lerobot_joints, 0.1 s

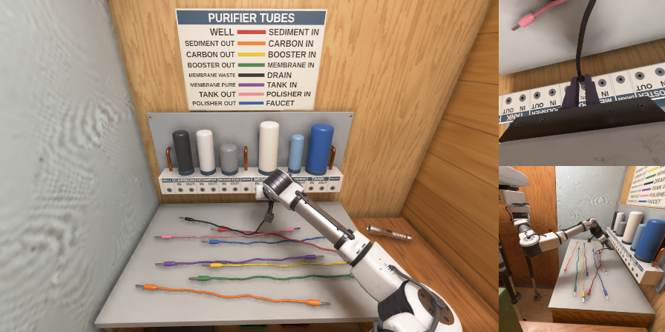R joints 59 80 -77 103 53 -70 42, 894 -75 149, 70 2 -71, -2 100 0, 12. Torso joints 659. Base. Head 0 28. Camera 261 0 619, 88 0 -47, 0 -100 0
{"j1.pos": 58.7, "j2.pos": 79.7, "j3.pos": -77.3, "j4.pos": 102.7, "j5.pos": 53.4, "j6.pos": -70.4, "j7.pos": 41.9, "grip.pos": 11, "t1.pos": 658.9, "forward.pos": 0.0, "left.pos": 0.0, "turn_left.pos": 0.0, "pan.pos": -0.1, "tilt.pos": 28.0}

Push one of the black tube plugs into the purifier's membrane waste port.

{"j1.pos": 57.8, "j2.pos": 80.2, "j3.pos": -77.2, "j4.pos": 100.9, "j5.pos": 54.3, "j6.pos": -70.0, "j7.pos": 41.1, "grip.pos": 0, "t1.pos": 658.5, "forward.pos": 0.2, "left.pos": 0.0, "turn_left.pos": 0.0, "pan.pos": 0.1, "tilt.pos": 28.1}
